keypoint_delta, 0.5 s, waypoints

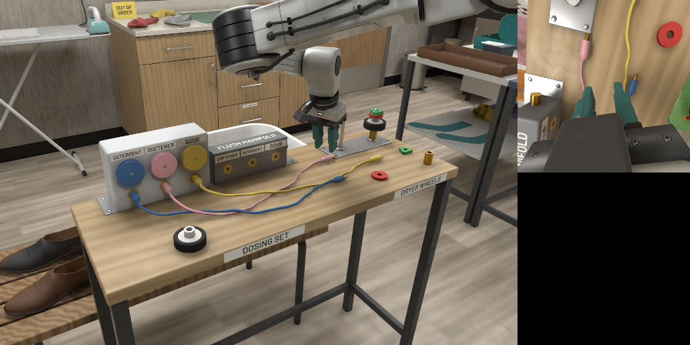R 177 455 1017, 14 97 20, 82 1 -58, 30. Camera 1342, 0 47 88, 100 -1 0

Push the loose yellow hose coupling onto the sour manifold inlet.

R641541582526502491494502462
